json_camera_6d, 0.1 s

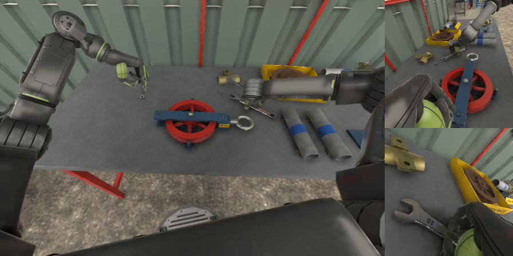R 277 -106 687, 6 52 85, 66 -66 35, 4, tips 17 33 105, 19 60 108, 7 44 65, -10 41 58, -21 41 53. L -169 -129 480, 26 84 47, -84 44 -32, 0, tips 21 -44 80, 17 -48 124, 6 -44 75, -10 -40 66, -22 -39 60. Base. Head -10 53. Camera 482, 0 -60 -80
{"right": {"position": [0.277, -0.106, 0.687], "rotation": [-0.747, -0.542, 0.385, 0.662, -0.662, 0.352], "gripper": 0.004, "thumb": [0.017, 0.033, 0.105], "index": [0.019, 0.060, 0.108], "middle": [0.007, 0.044, 0.065], "ring": [-0.010, 0.041, 0.058], "little": [-0.021, 0.041, 0.053]}, "left": {"position": [-0.169, -0.129, 0.480], "rotation": [0.473, 0.312, -0.824, -0.842, 0.437, -0.317], "gripper": 0.000, "thumb": [0.021, -0.044, 0.080], "index": [0.017, -0.048, 0.124], "middle": [0.006, -0.044, 0.075], "ring": [-0.010, -0.040, 0.066], "little": [-0.022, -0.039, 0.060]}, "base": [0.000, 0.000, 0.000], "head": [-0.178, 0.927]}

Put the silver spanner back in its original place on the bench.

{"right": {"position": [0.278, -0.105, 0.688], "rotation": [-0.747, -0.538, 0.391, 0.662, -0.659, 0.357], "gripper": 0.000, "thumb": [0.018, 0.043, 0.100], "index": [0.021, 0.044, 0.100], "middle": [0.007, 0.044, 0.064], "ring": [-0.010, 0.041, 0.057], "little": [-0.021, 0.041, 0.052]}, "left": {"position": [-0.169, -0.130, 0.480], "rotation": [0.473, 0.312, -0.824, -0.842, 0.436, -0.319], "gripper": 0.000, "thumb": [0.021, -0.044, 0.081], "index": [0.017, -0.048, 0.124], "middle": [0.006, -0.044, 0.075], "ring": [-0.010, -0.040, 0.066], "little": [-0.022, -0.039, 0.060]}, "base": [0.000, 0.000, 0.000], "head": [-0.180, 0.927]}
